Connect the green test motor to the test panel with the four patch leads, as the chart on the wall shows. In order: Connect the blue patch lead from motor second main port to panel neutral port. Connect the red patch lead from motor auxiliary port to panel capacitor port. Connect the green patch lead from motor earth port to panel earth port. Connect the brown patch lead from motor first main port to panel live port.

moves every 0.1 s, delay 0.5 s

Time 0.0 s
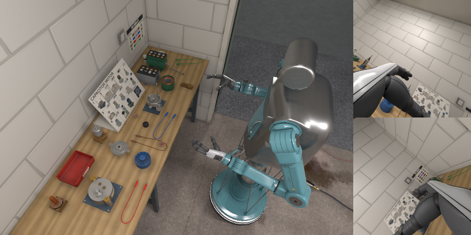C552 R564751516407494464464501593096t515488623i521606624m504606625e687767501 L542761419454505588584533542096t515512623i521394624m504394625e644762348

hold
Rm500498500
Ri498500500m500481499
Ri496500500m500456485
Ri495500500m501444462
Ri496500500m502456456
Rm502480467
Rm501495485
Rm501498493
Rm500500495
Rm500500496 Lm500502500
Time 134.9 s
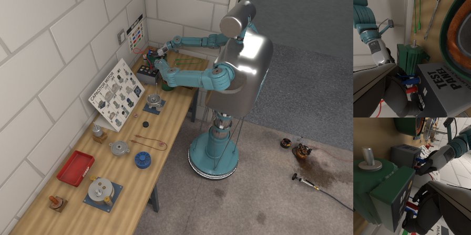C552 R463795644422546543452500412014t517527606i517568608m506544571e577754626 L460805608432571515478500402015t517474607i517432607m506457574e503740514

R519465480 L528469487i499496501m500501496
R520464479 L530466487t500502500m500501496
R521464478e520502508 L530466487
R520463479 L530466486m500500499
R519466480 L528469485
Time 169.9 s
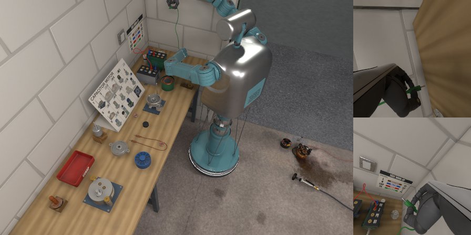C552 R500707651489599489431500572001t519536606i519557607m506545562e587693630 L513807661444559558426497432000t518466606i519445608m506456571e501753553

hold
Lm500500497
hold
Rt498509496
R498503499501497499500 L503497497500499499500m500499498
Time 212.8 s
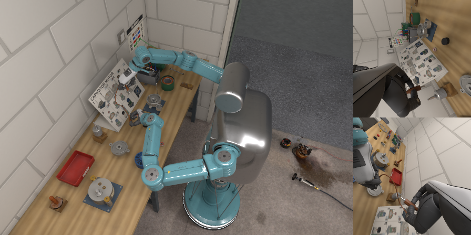C552 R438732486481595523423500436000t518538605i518558607m506545562e523714521 L441760450418558496504499400001t518466607i518445609m506455562e483735356

R497505507504489506500 L493485498500495500500
R498503505503492505500 L495489499500496500500
R499502503 L497494500t500489494
R499500501500499501500
R500500500
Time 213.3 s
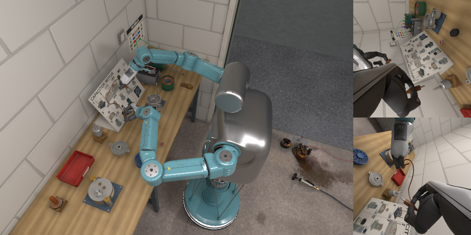C552 R434736493460588527444500417000t518537605i519558607m506546562e526719526 L435748448419558489513500401001t518466607i518445609m506455562e482729359

hold
hold
hold
B502497497
B505490489
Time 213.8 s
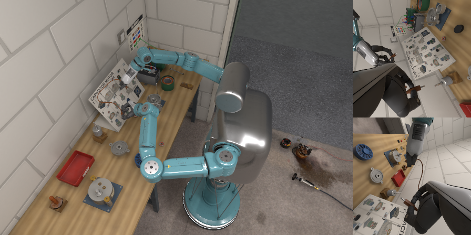C552 R433737494454585526450500413000t518537605i519558607m506546562e527721528 L434745448419558486517500401001t518466607i518445609m506455562e481727360

B510479479
B515469468
B519460459
B522453452
B524448447
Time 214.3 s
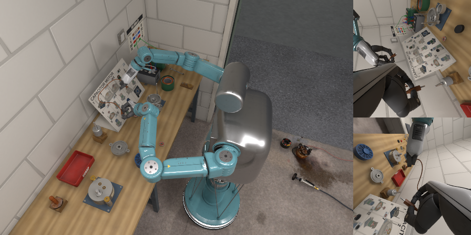C552 R434737500455585528448500415000t518537605i519558607m506546562e528721530 L434745453419558488515500401001t518466607i519445609m506455562e480727363

B526444442
B527441440
B527441440
B525443441
B524447445
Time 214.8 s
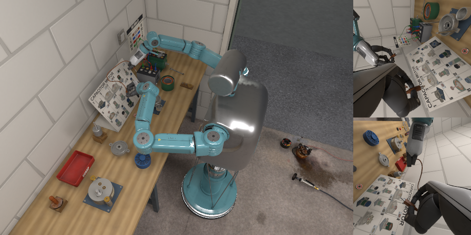C552 R447737553460585535434500425000t518537605i519558607m506546562e543721563 L438745507418558502497500400001t518466607i519445609m506455562e469727406

B522452451
B519459458
L499500498501500500500 B515468466
B511477475
R499499497501500499500 B507487486
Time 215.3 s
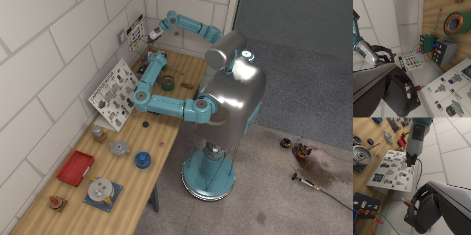C552 R476737615469585542419499442000t518537605i519558607m506546562e572721603 L457745572421558520475499403001t518466607i519445609m506455562e464727467

hold
Lt501489495i503514490
hold
hold
hold
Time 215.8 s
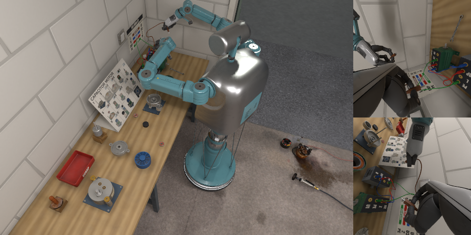C552 R493737640474585545413500450000t518537605i519558607m506546562e590721621 L470745599423557528466500406001t518466607i519445609m506455562e468727499

L500500501
hold
R500499499
hold
hold
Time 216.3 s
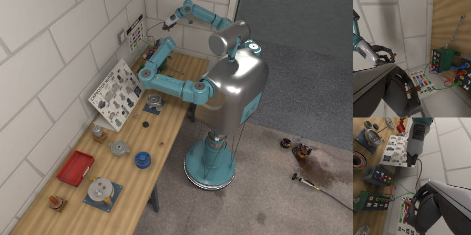C552 R493737639474585546414500450000t518537605i519558607m506546562e590721621 L470745598423557528466500406001t518466607i519445609m506455562e467727498

hold
hold
hold
hold
hold
